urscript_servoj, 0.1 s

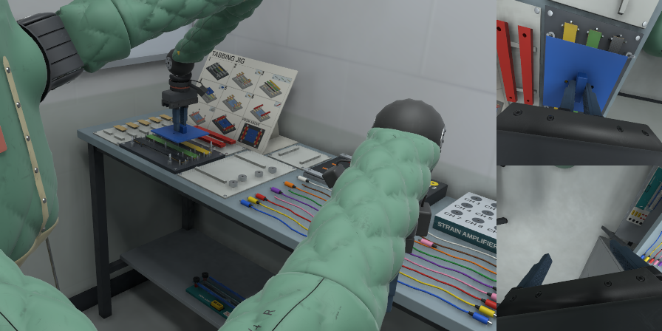R joints 82 30 -79 107 -95 98 -104, 721 -6 1072, 0 0 -100, 0 100 0, 110. L joints 117 43 107 105 -103 -52 7, 138 924 915, 0 0 -100, -54 -84 0, 15. Torso joints 723. Base. Camera 636 -672 1500, -15 91 -39, 98 19 5
servoj([1.4382, 0.5229, -1.3819, 1.8623, -1.6523, 1.7152, -1.8194]) # right
rq_move(0) # right
servoj([2.0379, 0.7464, 1.8684, 1.8253, -1.7938, -0.9094, 0.1260]) # left
rq_move(219) # left
set_torso([0.723])
set_base([0.000, 0.000, 0.0000])

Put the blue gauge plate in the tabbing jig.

servoj([1.4379, 0.5229, -1.3821, 1.8605, -1.6523, 1.7149, -1.8212]) # right
servoj([2.0287, 0.7948, 1.8712, 1.8112, -1.7751, -0.9013, 0.0821]) # left
rq_move(234) # left
set_base([0.000, 0.000, -0.0001])
